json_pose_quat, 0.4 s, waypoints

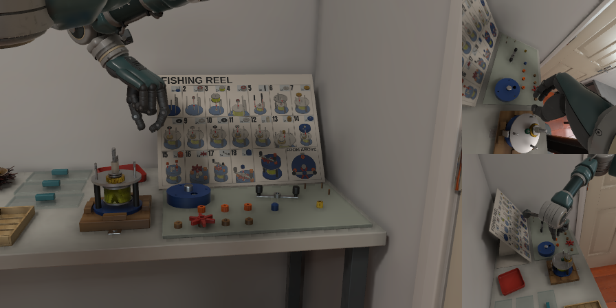R 522 -280 190, 1 -1 -100, -42 -91 0, 14, tips 15 32 124, 24 62 125, 6 62 125, -10 40 66, -21 39 60. Base. Camera -369 -320 361, 96 -14 -26, -14 -99 1
{"arm": {"position": [0.522, -0.280, 0.190], "rotation": [0.003, 0.977, -0.215, 0.007], "gripper": 0.014, "thumb": [0.015, 0.032, 0.124], "index": [0.024, 0.062, 0.125], "middle": [0.006, 0.062, 0.125], "ring": [-0.010, 0.040, 0.066], "little": [-0.021, 0.039, 0.060]}, "base": [0.000, 0.000, 0.000]}

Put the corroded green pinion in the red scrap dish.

{"arm": {"position": [0.501, -0.213, 0.189], "rotation": [0.002, 0.858, -0.514, 0.005], "index": [0.024, 0.061, 0.125], "ring": [-0.010, 0.040, 0.065]}}
